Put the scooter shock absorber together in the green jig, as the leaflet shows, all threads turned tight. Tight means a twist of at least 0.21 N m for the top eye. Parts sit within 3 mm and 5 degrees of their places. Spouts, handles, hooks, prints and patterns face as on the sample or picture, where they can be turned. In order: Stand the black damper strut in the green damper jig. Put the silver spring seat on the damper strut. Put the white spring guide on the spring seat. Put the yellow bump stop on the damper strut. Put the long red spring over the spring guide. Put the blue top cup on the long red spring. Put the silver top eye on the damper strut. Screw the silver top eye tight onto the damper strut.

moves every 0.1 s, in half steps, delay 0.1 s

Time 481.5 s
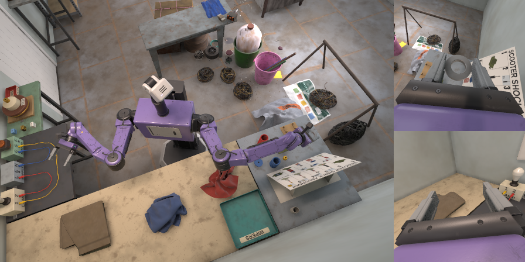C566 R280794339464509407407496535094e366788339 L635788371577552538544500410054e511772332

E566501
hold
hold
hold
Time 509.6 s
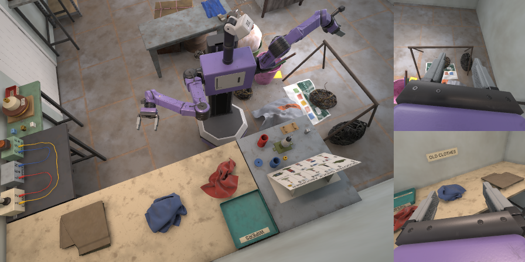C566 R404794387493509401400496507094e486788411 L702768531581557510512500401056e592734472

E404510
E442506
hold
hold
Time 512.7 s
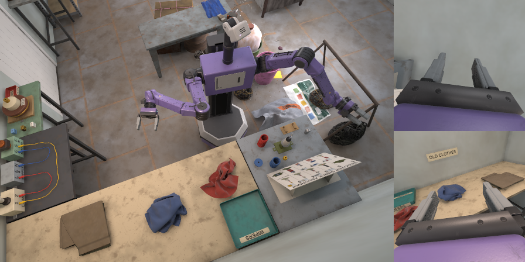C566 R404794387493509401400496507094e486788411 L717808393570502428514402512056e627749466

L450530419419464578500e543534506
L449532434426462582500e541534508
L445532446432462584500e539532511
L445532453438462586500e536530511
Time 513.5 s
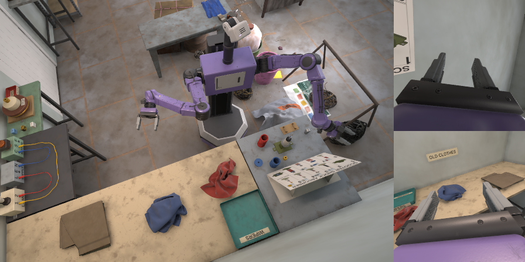C566 R404794387493509401400496507094e486788411 L698818371583535456550488586056e640761468

L429502469464482577500e524522518
L431492470470486572500e521520515
L437486474474490563500e519516514
L443482476477492555500
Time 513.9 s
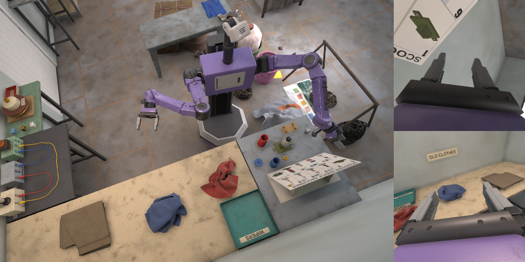C566 R404794387493509401400496507094e486788411 L686819365565560455536528589056e645765471

L451482482482494546500
L462482485486496537500
L473484490488498526500
L482490494493500517500
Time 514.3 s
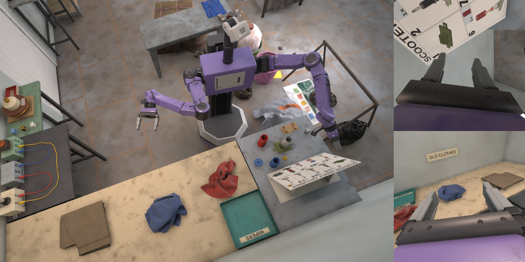C566 R404794387493509401400496507094e486788411 L677815362549571449522546586056e647766473

L492494497
L497498498
hold
hold
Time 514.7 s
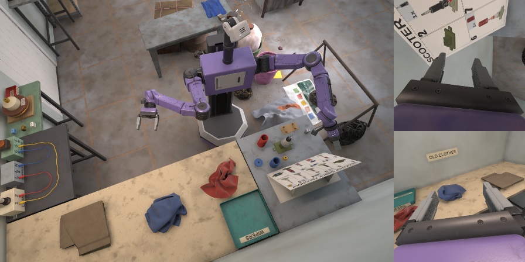C566 R404794387493509401400496507094e486788411 L676814361545572448520549585056e647767474

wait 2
L496506502499498504500
L483520500499496519500
L464542499499494539500e515532496
L444562499497490562500e524552498
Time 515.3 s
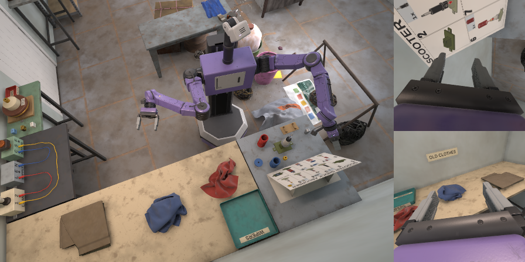C566 R404794387493509401400496507094e486788411 L675816361543574448517550585056e648767474

L432572502498486582500e530568499
L425564508496482598500e531572508
L429544513494480607500e533578516
L443516518491478612500e533578526
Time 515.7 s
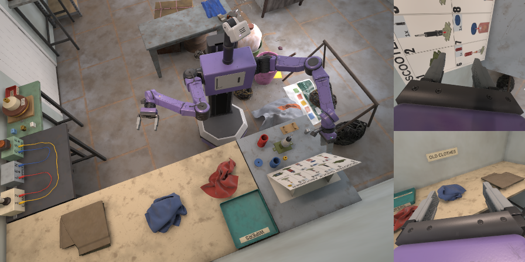C566 R404794387493509401400496507094e486788412 L664827361512585449488552584056e652778473

L465490521489478608500e530576534
L488468523487478597500e525562538
L507456525486480581500e520552537
L514454522487484562500
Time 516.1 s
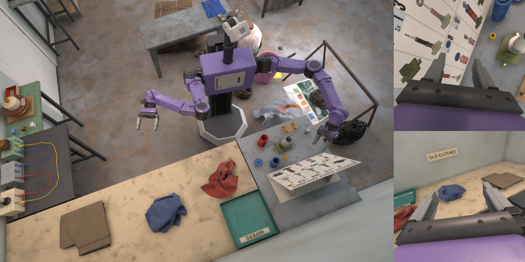C566 R404794387493509401400496507094e486788411 L656827365466574442447535577056e657790478

L516466516490490542500
L509480509495496521500
L503494502
hold
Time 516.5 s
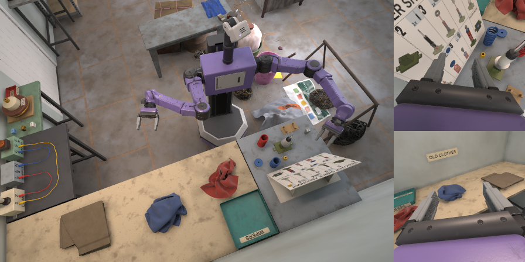C566 R404794387493509401400496507094e486788411 L659821368451558435432522570056e659795483

hold
hold
L488512499502502501490
L474526496502506504500
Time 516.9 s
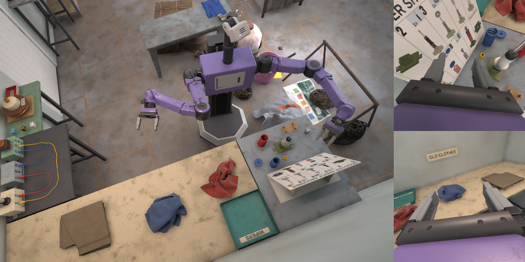C566 R404794387493509401400496507094e486788411 L658821368450558435432521571056e659795483

L449550493505512506500
L431568490509518509500
L418584488509520511500
L412592488511522513500
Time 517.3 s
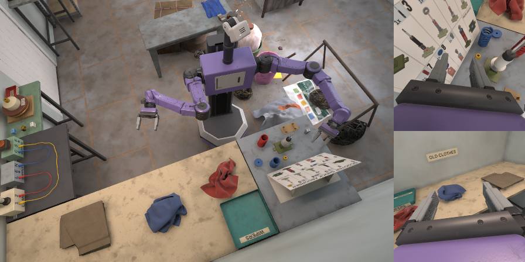C566 R404794387493509401400496507094e486788411 L651828367445558440436517575046e659797481

L409596489511522513500
L408594488511522513500
L411590487509522511500
L418584488510520510500
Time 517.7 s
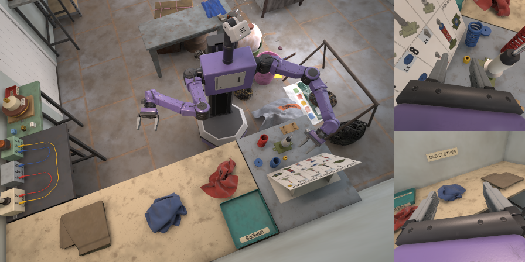C566 R404794387493509401400496507094e486788411 L635845365433556452446508584046e656801472

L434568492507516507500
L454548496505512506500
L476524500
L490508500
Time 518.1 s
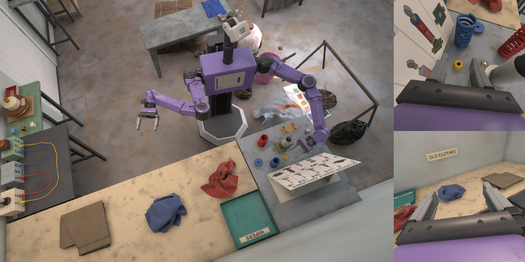C566 R404794387493510401400496507094e486788411 L623858363425555462455501589046e651807464

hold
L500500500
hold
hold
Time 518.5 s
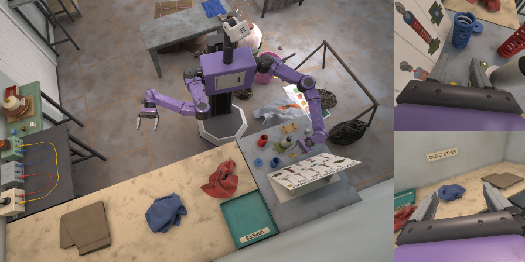C566 R404794387493509401400496507094e486788411 L621859363424554463456500590046e650808463

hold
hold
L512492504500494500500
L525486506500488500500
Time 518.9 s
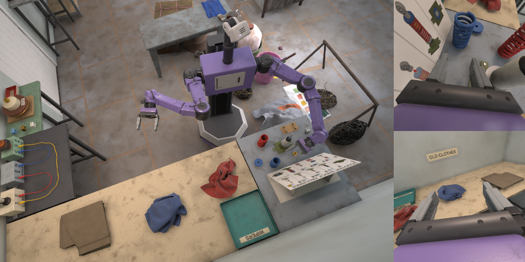C566 R404794387493509401400496507094e486788411 L621859363424554463456500590046e650808463

L549482513500476500500
L565484520500468500500
L578494525500462500500
L580506523500462500500
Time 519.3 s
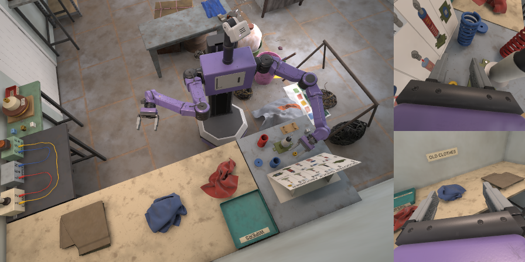C566 R404794387493509401400496507094e486788411 L628856365429554455446500584046e654806470

L566516518500468500500
L548518512500476500500
L526512509
L512504504500494500500
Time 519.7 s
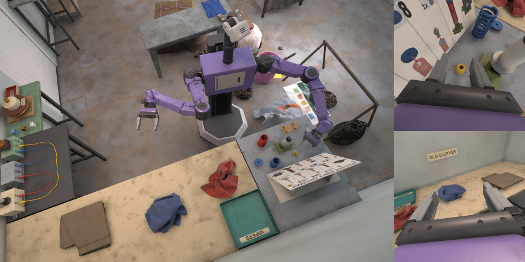C566 R404794387493509401400496507094e486788411 L641858368440554441430500571046e658806480

L502500501
hold
hold
L497500500501494498500
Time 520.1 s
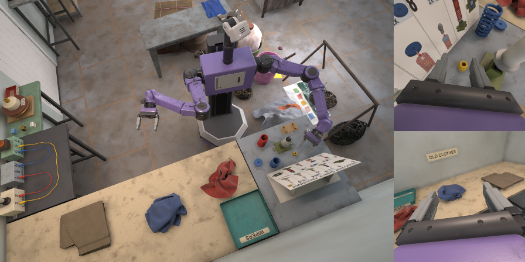C566 R404794387493509401400496507094e486788411 L642859368442554440428500569046e659806481

L493500503504488498500
L488498503506476495500
L484498506509468494500
L481498506510462493500
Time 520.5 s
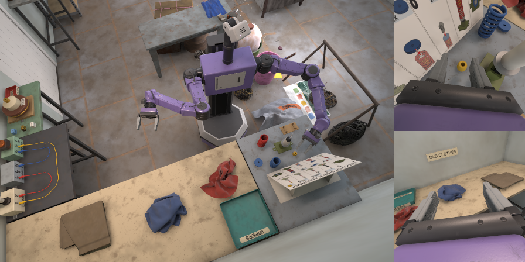C566 R404794387493509401400496507094e486788411 L641859369448557436422500563046e659805483

L483498507510462493500
L485496507506468495500
L488498503505476496500
L491510499
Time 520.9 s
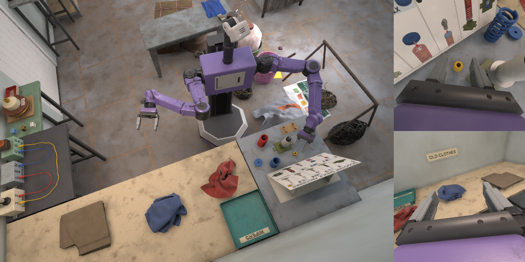C566 R404794387493509401400496507094e486788411 L638858370465562430410501544046e661801489

L493522493
L494536488
L495544486
L494544488
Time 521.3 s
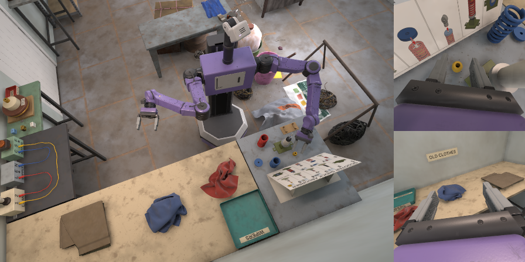C566 R404794387493509401400496507094e486788411 L637862369468563429409500541046e660801488

L495536489
L496530492
L497524493
L499516494
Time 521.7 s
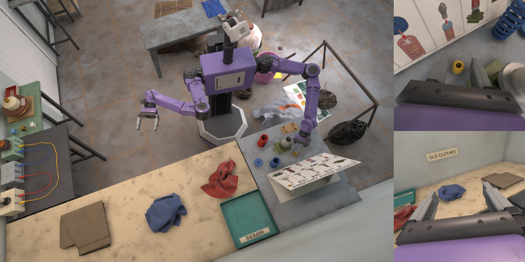C566 R404794387493509401400496507094e486788411 L636869367468563429409500541046e660803484

L500506497500498500467
hold
L500496500
hold
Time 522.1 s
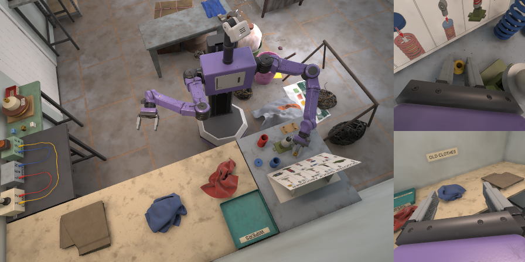C566 R404794387493509401400496507094e486788411 L636870366469563429409500540025e659804483

hold
hold
L500482500500498500500
L500460500500492500500
L503424500500484500500
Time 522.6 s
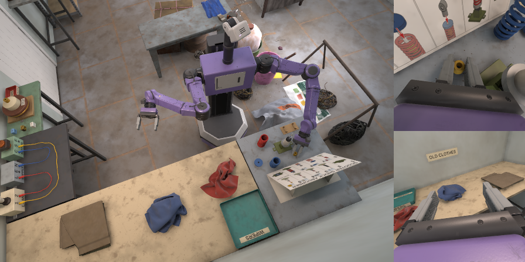C566 R404794387493509401400496507094e486788411 L636870366469563429408500540025e659803483

L503398500500478500500
L503376500500474500500
L498368503500472500500
L493366507500470500500
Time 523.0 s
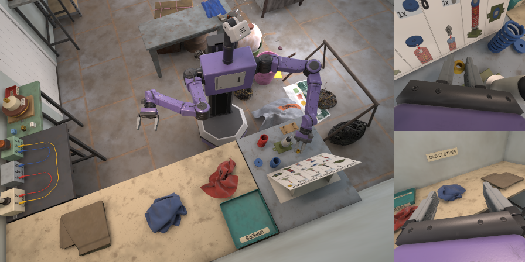C566 R404794387493509401400496507094e486788411 L636854366477563426404500530025e660797487

L485366514500468500500
L478368521500466500500
L467372528500466500500
L457384536500468500500e498480503
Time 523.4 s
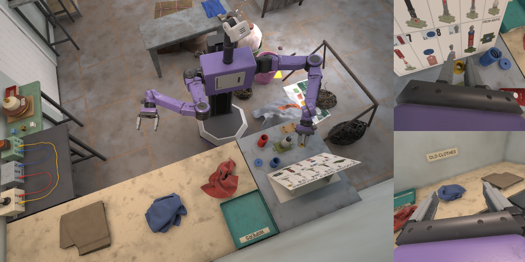C566 R404794387493509401400496507094e486788411 L634830368492563423401500511025e661792492

L449400540500472500500
L451426537500478500500
L462450529500486500500
L476476517
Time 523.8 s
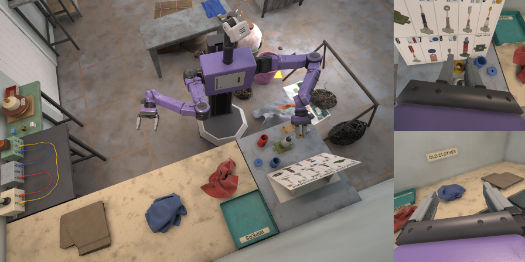C566 R404794387493509401400496507094e486788411 L626811375506562422400500493025e660788492

hold
hold
hold
L490506510
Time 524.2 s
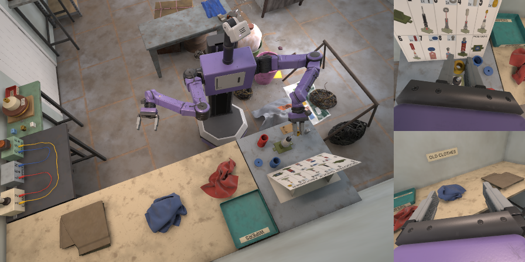C566 R404794387493509401400496507094e486788411 L623808377508563423400500490025e660787492

L480512520502498501500
L479522522
L486528517
L493534507
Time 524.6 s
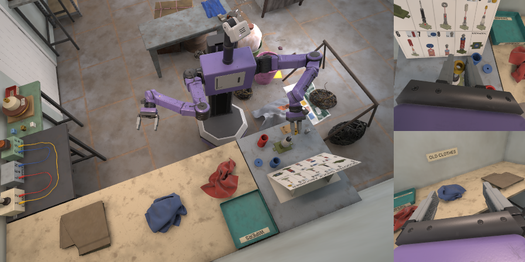C566 R404794387493509401400496507094e486788411 L620811380508563423401500489025e660787493

L499538502
L500542500
L500546500
L499560502
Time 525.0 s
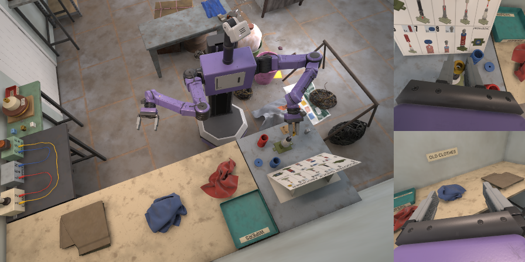C566 R404794387493509401400496507094e486788412 L620817380508563423401500489025e660789493

L500576500
L501578498
L501568498
L500552500
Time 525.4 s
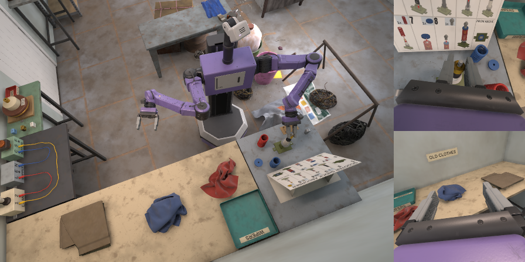C566 R404794387493509401400496507094e486788411 L620828380508563422401500489025e661791493

L500542500
L500534497503500500500
L502530494
L502522494
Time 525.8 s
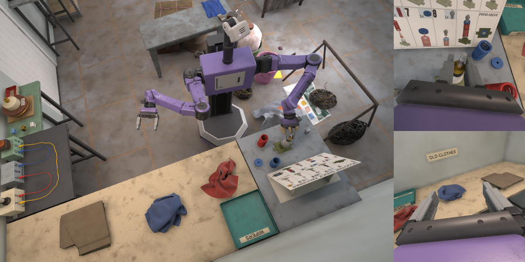C566 R403794387493509401400497507094e486788411 L620834380509563423401500489025e661793493

hold
hold
hold
L501510498
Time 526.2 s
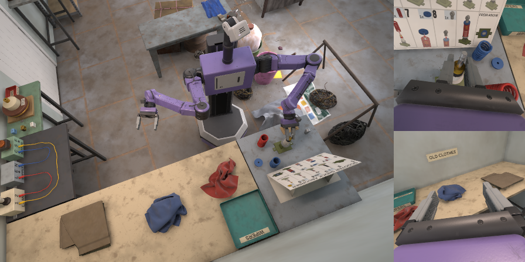C566 R403794387493509401400497507094e486788411 L620834380509562422401501489025e661793493

L500502500
L499500502
L498500499502502501521
hold
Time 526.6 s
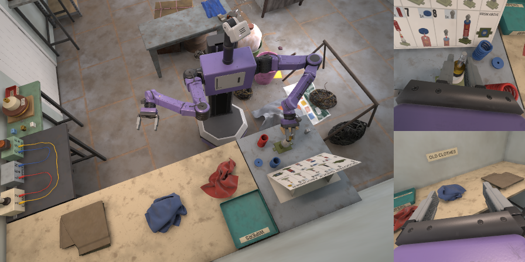C566 R404794387493509401400496507094e486788412 L620834380509563423401501489026e661793493

hold
hold
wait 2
L500484503
L500464507
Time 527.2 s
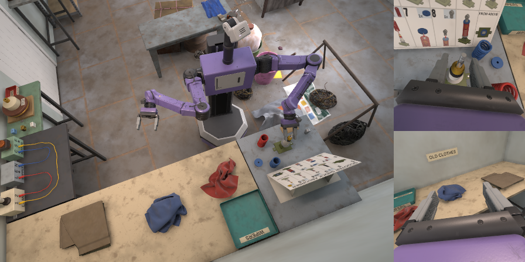C566 R404794387493509401400496507094e486788412 L620834380508563423401500490046e661793493

L499432512
L495408514500498500526
L482396512500496500500
L462402505500494500500
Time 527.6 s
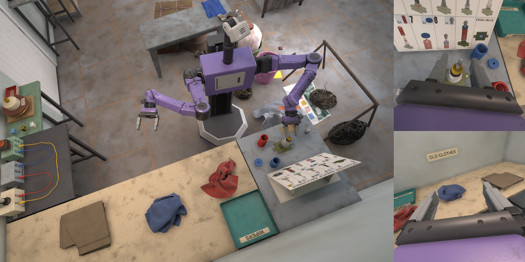C566 R404794387493509401400496507094e486788412 L620824382508563423401500490061e661791495

L430438491498488499500
L402476481498482499500
L385512481497476498500
L384534493496474499500e440442385
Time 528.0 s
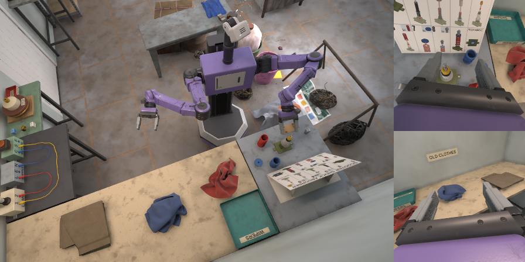C566 R404794387492509401400496507094e486788412 L610811381513563423401501483072e658782486

L396556511496474499500
L409574528496474499500
L428584542496476499500
L446584547496478499500
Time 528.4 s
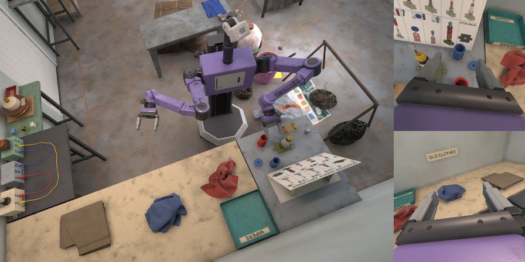C566 R403794387492509401400496507094e486788412 L591820382526561425405501468072e647773467

L465572541497484500500
L479552532497488500500
L492530519
L497512510500498500500
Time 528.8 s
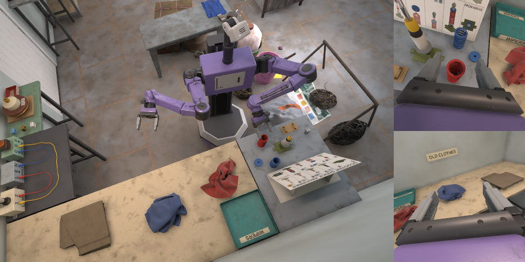C566 R403794387492509401400496507094e486788411 L583833389535559427410500457072e638771456

hold
hold
hold
L504510495
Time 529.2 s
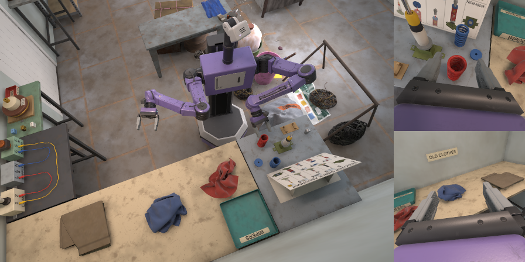C566 R404794387493509401400496507094e486788411 L582834390535559427410500456072e637771455

L506524492
L508538489
L507544487
L507542487
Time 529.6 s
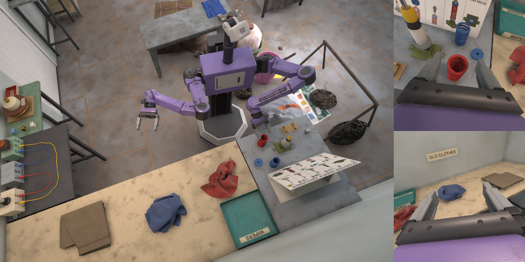C566 R404794387493509401400496507094e486788411 L583838389536559427410500456072e637773454

L505536489
L504528491
L505524494
L502516497
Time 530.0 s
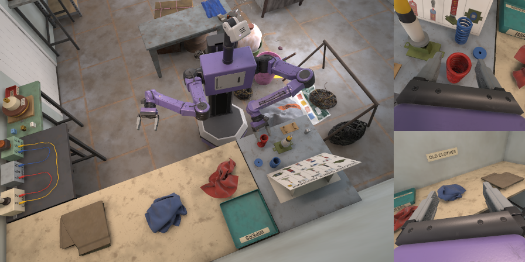C566 R404794387493509401400496507094e486788411 L584845387536559427410500456072e636776452

L501508498500500500466
L500500500
L500496500
hold
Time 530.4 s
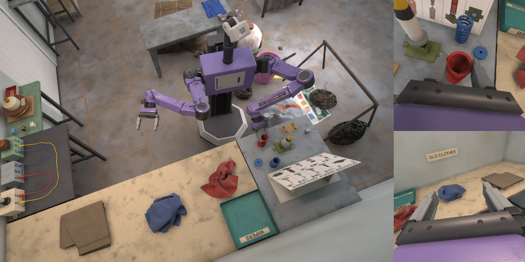C566 R404794387493509401400496507094e486788411 L584846386536559427410500456050e636778451

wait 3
L499494502
L499494502
L499494502
hold
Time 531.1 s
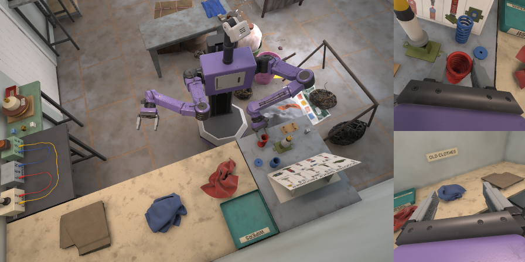C566 R404794387493509401400496507094e486788411 L585846386536559427410500456050e636777452

hold
hold
L499484502
L499464502
L503434500
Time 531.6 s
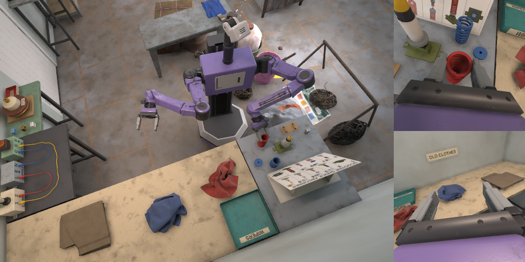C566 R404794387493509401400496507094e486788411 L584845386536559427410500456050e636777452

L511410498
L526394492
L539388486
L549386483
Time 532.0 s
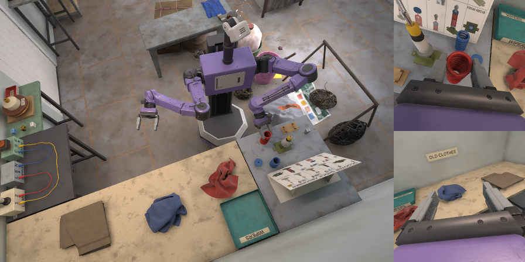C566 R404794387493509401400496507094e486788411 L587830386535559428410500456050e640772458

L553386481
L556388481
L557388479
L560390479
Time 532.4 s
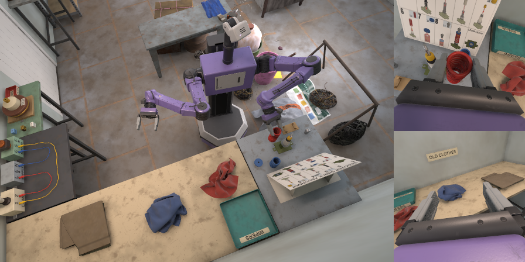C566 R404794387493509401400496507094e486788411 L597810382535559428410500456050e645769468

L561394480
L561402480
L558410481
L549430483
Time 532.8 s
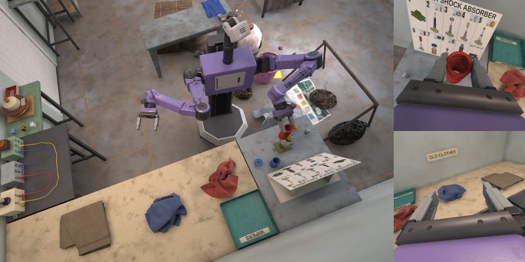C566 R404794387493509401400496507094e486788411 L607792379535559428410500456050e648767475

L535450489
L519474494
hold
hold
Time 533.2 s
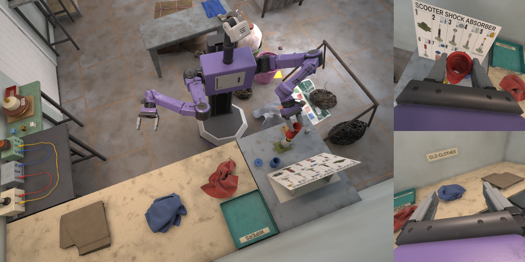C566 R404794387493509401400496507094e486788411 L614784376535559427410500456050e649766478

L499496502
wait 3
L499500502
hold
hold
